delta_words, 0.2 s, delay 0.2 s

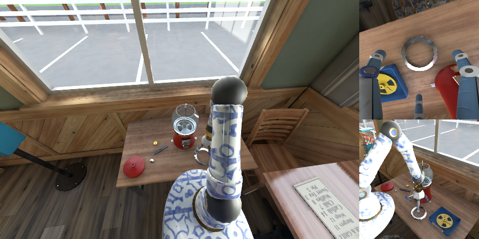R 184 762 397, 0 100 -1, -79 0 62, 142, tips 0 -82 146, 71 41 146, -71 41 147. Base. Head -7 49. Camera 883, 0 75 66, 100 0 0

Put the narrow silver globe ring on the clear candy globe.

R down 63 near 1 tipaway 0 close 1t500500500i500500500m500500500 B500500500
